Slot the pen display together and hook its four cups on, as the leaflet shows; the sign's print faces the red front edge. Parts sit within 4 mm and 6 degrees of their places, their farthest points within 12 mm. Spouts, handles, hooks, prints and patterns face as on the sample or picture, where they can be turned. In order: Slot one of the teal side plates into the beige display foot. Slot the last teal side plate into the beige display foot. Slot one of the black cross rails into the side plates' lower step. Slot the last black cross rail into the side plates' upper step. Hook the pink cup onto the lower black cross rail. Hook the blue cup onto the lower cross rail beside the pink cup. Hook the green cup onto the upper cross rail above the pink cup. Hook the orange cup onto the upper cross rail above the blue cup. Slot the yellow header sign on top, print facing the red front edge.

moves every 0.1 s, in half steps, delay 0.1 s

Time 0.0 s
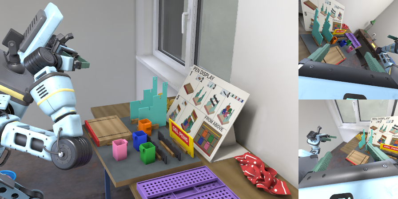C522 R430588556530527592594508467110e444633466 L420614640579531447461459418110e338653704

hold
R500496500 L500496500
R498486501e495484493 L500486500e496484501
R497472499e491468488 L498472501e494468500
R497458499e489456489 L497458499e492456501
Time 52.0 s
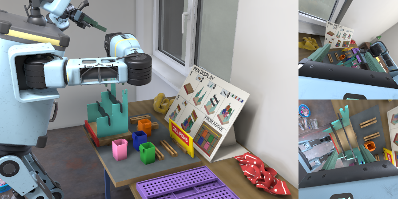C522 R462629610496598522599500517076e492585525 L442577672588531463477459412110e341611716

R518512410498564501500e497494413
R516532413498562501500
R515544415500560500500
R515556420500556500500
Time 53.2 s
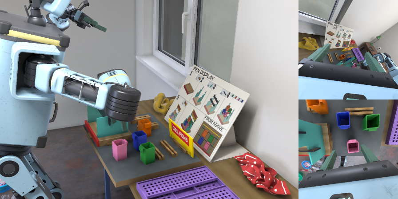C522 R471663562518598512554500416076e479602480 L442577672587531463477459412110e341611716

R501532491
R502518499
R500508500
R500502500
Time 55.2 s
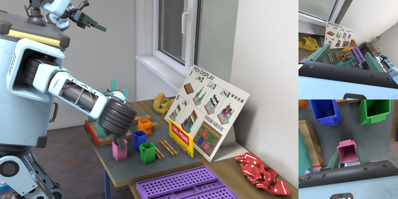C522 R471682559519598510550500413049e477610480 L442577672588531463477459412110e341611716

hold
R501480502501500502493e504484500
R501462502501500502504
R505450509
R507446519
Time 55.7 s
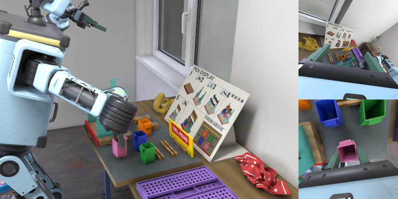C522 R472675560518598511550500413049e478607480 L442577672588531463477459412110e341611716

R508428531
R506414538e526462541
R499406543e530456551
R490406547e530458557
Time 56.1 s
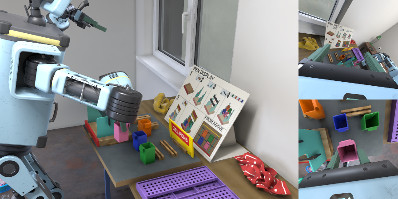C522 R472658568518598511550500413049e484599488 L442577672588531463477459412110e341611716

R478408549502500499500e530460562
R468412551506500498500e526458563
R455422555515500499500
R442434560520502501500
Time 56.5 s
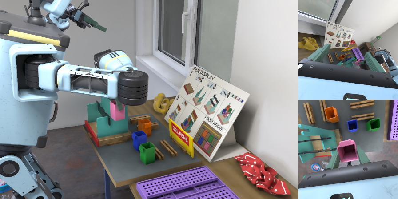C522 R465639579519597516550504413049e489591501 L442577672588531463477459412110e341611716

R430456565518502504500
R425480567514502508500
R427512568505504509500e508506606
R434540563498506507500e500518613
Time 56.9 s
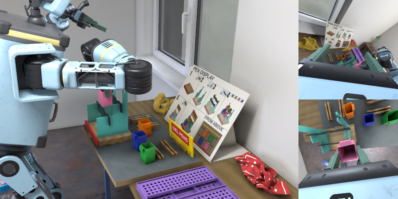C522 R450634593515596524547514413049e492590522 L442577672588531463477459412110e341611716

R451566551487510500500e490530615
R466584534479512495500e482540607
R480586520481508494500e481540575
R491582510488504496500
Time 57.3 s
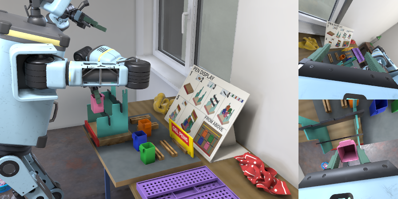C522 R442651601518598511541503409049e489597543 L442577672587531463477459412110e341611716

R499560503
R500538500
R500520500
R498510501
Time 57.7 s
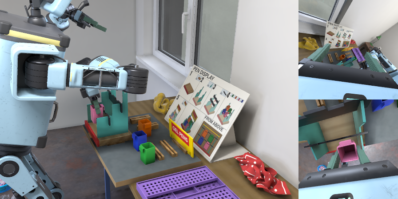C522 R441660601519598509540500409049e488603545 L442577672588531463477459412110e341611716

R500504500
hold
hold
hold
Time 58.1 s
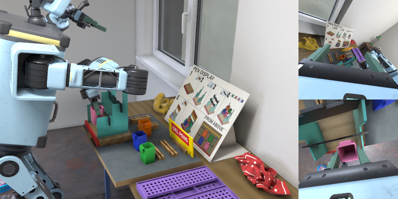C522 R441661601519598509540501409049e487603545 L442577672588531463477459412110e341611716

R508502504
R515504507
R517506504
R511508502
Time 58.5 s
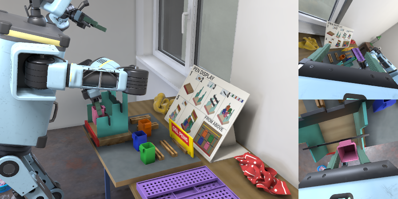C522 R444662602519598509540501409049e488603543 L442577672588531463477459412110e341611716

R504516500
R501522502
R500524500
R500522500
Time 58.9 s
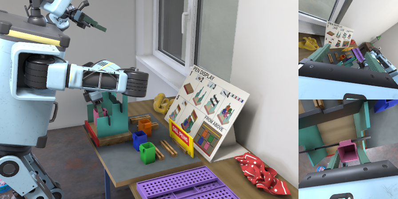C522 R445666603519598509540501409049e488606543 L442577672588531463477459412110e341611716

R500520500
R498518501
hold
hold
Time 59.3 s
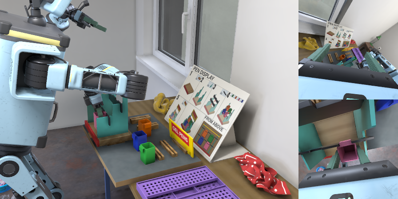C522 R445669603520598509540500408049e487608543 L442577672588531463477459412110e341611716

hold
R499502498498500501510
R499498498498500501509
R500478500
R501454502e505468502
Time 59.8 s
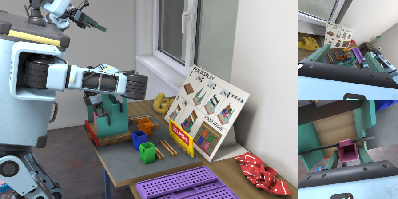C522 R444669602519598508540500408058e487607543 L442577672587531463477459412110e341611716

R504430500e508452499
R512416498501500502519e511446489
R529414491502498506500
R545420483504496511500
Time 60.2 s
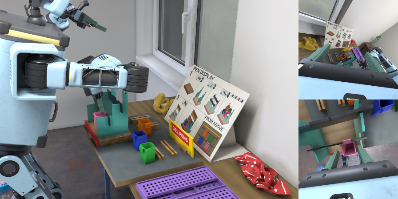C522 R446653602518598509541501409068e490596540 L442577672588531463477459412110e341611716

R563436470506496511500
R575456455504496509500
R580478444498496507500
R579498438492496507500
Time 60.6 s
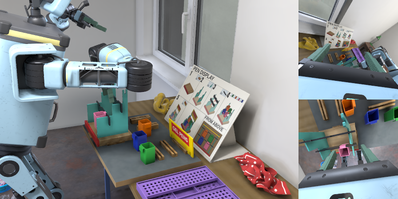C522 R460640595511599513543507410077e492591518 L442577672588531463477459412110e341611716

R575518438487498511500
R573536443483498517500
R567552451478496527500
R561564464475496535500
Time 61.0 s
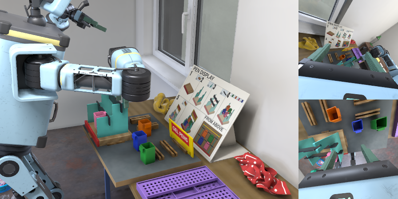C522 R477645582500600503545503411077e490595504 L442577672588531463477459412110e341611716

R558572478480498527500e500526513
R555576492489498515500e501526519
R542566499
R527554505
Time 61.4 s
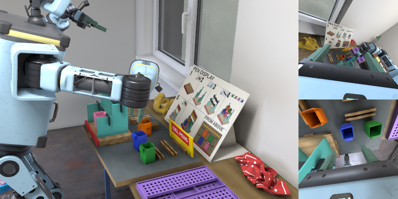C522 R489661578482598490546500411077e490601507 L442577672588531463477459412110e341611716

R512540504
R503528503
R500518500
R500510500
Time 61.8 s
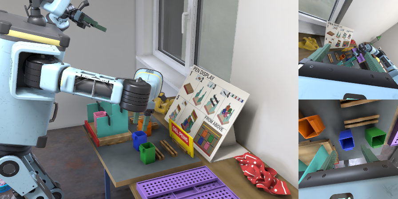C522 R491669578483598490546500411077e489604509 L442577672588531463477459412110e341611716

hold
hold
hold
R498518501
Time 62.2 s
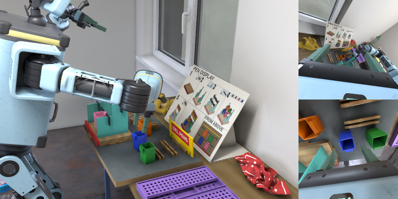C522 R491669578483598491546500411077e489604509 L442577672588531463477459412110e341611716

R498534501
R498544501
R500544500
R500538500
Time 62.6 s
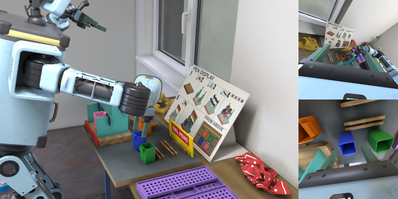C522 R491678579483598491546500411077e488608510 L442577672588531463477459412110e341611716

R499528498
R500514500
R500506500
hold
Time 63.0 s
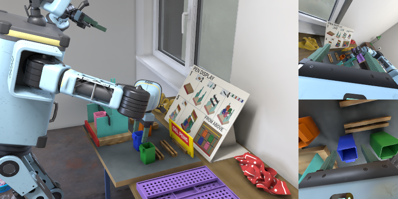C522 R491682579483598491546500411077e488610510 L442577672588531463477459412110e341611716

R500500500501500502468
hold
R499500498500500500500
hold
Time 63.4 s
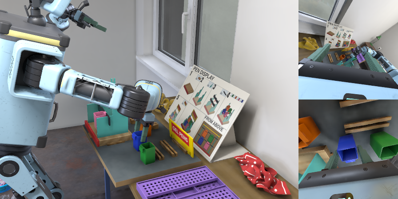C522 R491682579482598491546500411049e488610510 L442577672588531463477459412110e341611716

R500500500500500500493
hold
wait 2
R502478499501498497500
R506452498502492495500
